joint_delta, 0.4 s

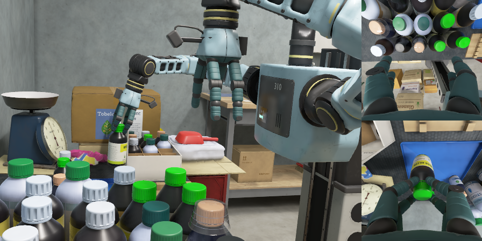R joints 119 71 -116 111 88 -74 -52, 505 -319 970, 32 1 -95, -3 100 0, 10, tips 19 -12 130, 19 15 130, -19 17 130, -19 -14 130. L joints 144 66 -111 111 -59 110 -44, 371 288 1137, 0 0 -100, 0 -100 0, 112, tips 19 66 131, 19 -66 131, -19 -66 131, -19 66 131. Torso joints 650. Base. Camera 570 913 1226, -21 -96 -18, -98 21 6

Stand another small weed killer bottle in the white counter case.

R563763555645490351392490t500507497i500488495m500487495r500513494 L500500500500499500500500
